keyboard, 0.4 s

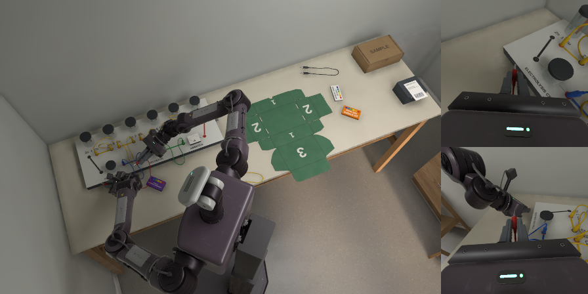R -376 1596 744, -70 34 -63, -67 1 75, 10. L -543 1699 664, -74 64 21, 27 0 96, 11. Base. Camera 2612, 0 89 45, 100 0 0

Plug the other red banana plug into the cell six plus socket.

R> a7 r4 s8 k14 e15 l17 x10 L> a11 r43 s4 i15 q11 l6 x11
